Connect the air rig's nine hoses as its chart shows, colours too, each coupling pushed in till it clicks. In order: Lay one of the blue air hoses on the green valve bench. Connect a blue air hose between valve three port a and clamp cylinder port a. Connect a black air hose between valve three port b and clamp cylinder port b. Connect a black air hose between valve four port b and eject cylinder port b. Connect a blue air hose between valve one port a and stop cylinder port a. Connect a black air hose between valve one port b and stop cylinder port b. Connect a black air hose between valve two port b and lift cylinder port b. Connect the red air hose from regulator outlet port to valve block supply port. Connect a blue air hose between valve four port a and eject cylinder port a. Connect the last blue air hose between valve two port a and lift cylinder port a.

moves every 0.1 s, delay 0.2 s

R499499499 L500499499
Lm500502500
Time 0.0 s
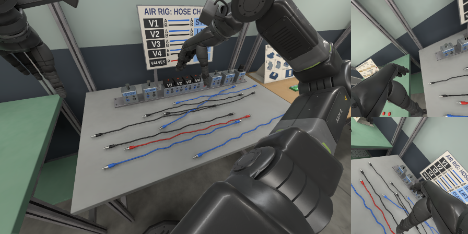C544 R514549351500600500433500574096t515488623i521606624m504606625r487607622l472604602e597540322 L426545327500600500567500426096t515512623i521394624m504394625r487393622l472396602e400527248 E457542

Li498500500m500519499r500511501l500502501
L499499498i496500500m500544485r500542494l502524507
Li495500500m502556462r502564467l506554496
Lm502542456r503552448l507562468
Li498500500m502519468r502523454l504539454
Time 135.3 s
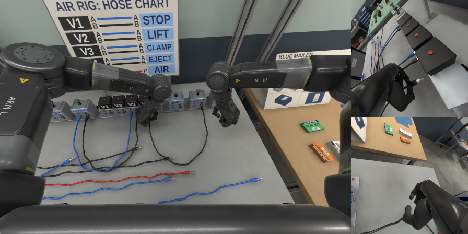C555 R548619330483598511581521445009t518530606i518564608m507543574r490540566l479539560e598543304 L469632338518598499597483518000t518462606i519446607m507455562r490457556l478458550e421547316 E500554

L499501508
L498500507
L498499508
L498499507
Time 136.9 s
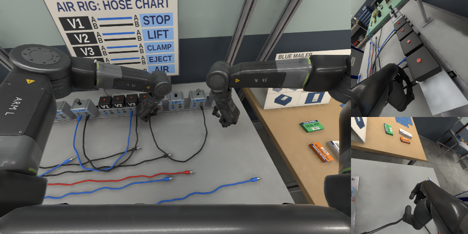C555 R548619331483598512581521445009t518530606i518564608m507543574r490540566l479539560e598543305 L468633346517599502597483520000t517462606i519446608m507455562r490457556l478458550e423548318 E500554

hold
hold
hold
hold
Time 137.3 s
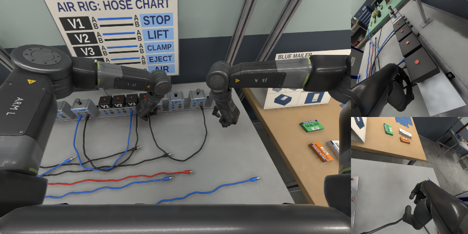C555 R547619331483598512581521445009t518530606i518564608m507543574r490540566l479539560e598543305 L468633347517599502597483520000t516461606i519446608m507455562r490457556l478458550e424548318 E500554

L499498504t505477484i505522484
L500498501
L500498498
L501499496
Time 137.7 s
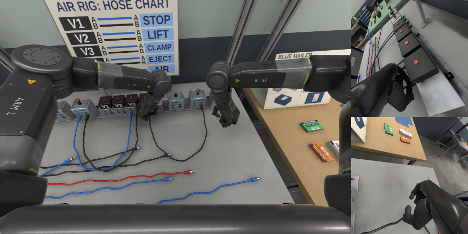C555 R547619331483598512581521445009t518530606i518564608m507543574r490540566l479539560e598543305 L468633347517599503597483520000t516461606i519446608m507455562r490457556l478458550e424548318 E500554

hold
hold
hold
hold
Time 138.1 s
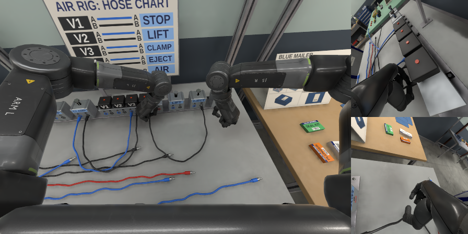C555 R547619330483598511581521445009t518530606i518564608m507543574r490540566l479539560e598543304 L468633346517599503596483520000t517461606i519446608m507455562r490457556l478458550e423548317 E500554

hold
Lt504480485i505520485m500500501r500500501l500501501
Lt502490493i502509493m499501505r500500503l501502504
Lt501503499i499495499m500503508r500501505l501502507
Lt501509502i499490500m500501506r500502505l501501505
Lt501510502i499489500m500500507r500501504
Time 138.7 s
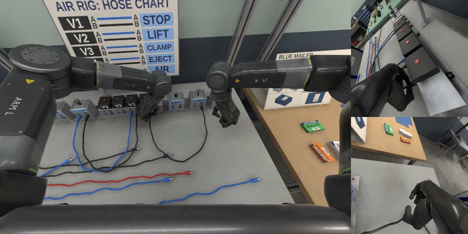C555 R548619330483598511581521445009t518530606i518564608m507543574r490540566l479539560e598543304 L468633346517599503596483520000t517462606i519446607m506456565r490457558l478459553e423548317 E500554

Li499492501l500500502
L499499499t500502499i500498500r500500502
Lm500500502r500500502l500500502
R495500497500501500500 L499494498i500501500r500500502
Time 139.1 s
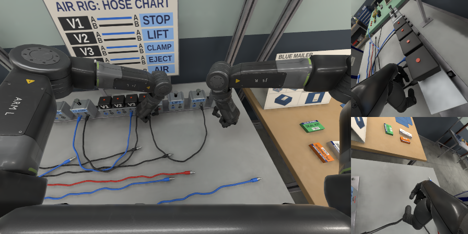C555 R547619330483598511581521445009t518530606i518564608m507543574r490540566l479539560e598543305 L468633345517599503596483520011t518472607i518434607m506457573r490458563l478460558e423548317 E500554

R488501494500504499500 L499485497500499500500
R481501491499506498500 L498475491500497500500r500501501l500501501
R477501490499507498500 L496468480500495500500r500501501
R475502489498508498500 L490470471500490500500
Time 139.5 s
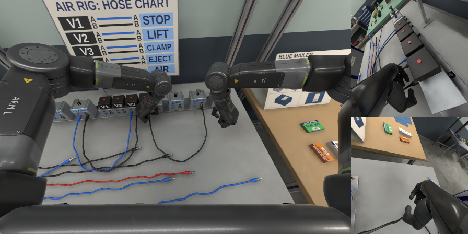C555 R545619329484598512579520442009t518530606i518564608m507543574r490540566l479539560e595544306 L468630345517599503596483521010t518471606i518435607m506457574r490458564l478460559e422545316 E500554

R472502488498509498500 L480480466499485501500r500501501l501500500
R470503488498510498500 L471490466499480502500
R470503488498510498500e485505508 L466495468498479503500e469495487
R470503487498510498500e474504510 L465498469498479503500e469496485
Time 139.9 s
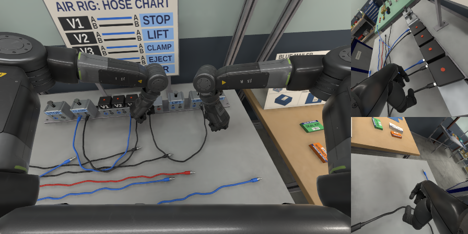C555 R535620325488599511573516433009t518530606i518564608m507543574r490540566l479539560e586546311 L463621334516599505592484535010t518471606i518435607m506457574r490460566l479461560e412540313 E500554

R470503487498510498500 L466499470498479502500
R470503487498510498500 L465499471498478502500
R470503487498510498500 L465499472498479502500
R470503487497509498500 L465499472497479503500
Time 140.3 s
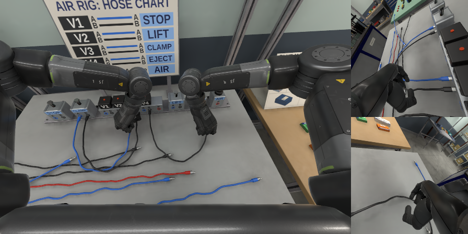C555 R524622321492599510563512424009t518530606i518564608m507543574r490540566l479539560e577548315 L449620323511599507579487560010t518471606i518435607m506457574r490460566l479461560e400540306 E500554

R470502487497510499500 L465500471497479503500
R471503487497510499500 L465500472497479502500
R471503487498510499500 L465500472498479502500
R471503487498509499500 L465500473497479502500
